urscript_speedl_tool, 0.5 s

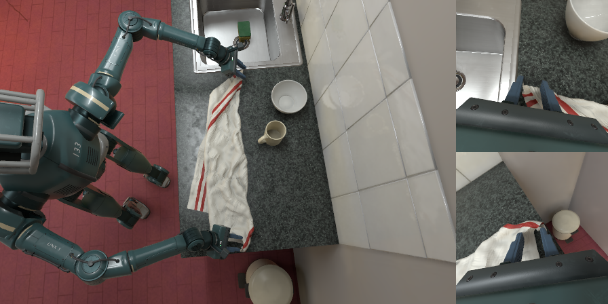R 27 1111 -61, 72 69 -10, -22 10 -97, 34. L 56 1112 663, 62 79 -4, -8 1 -100, 36. Camera 1153, -1 97 26, 100 1 0

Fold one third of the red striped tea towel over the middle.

speedl(in_tool([0.013, -0.002, -0.032, 0.00, 0.00, 0.00]), a=5) # right
rq_move(167) # right
speedl(in_tool([0.013, -0.001, -0.017, 0.00, 0.00, 0.00]), a=5) # left
rq_move(167) # left
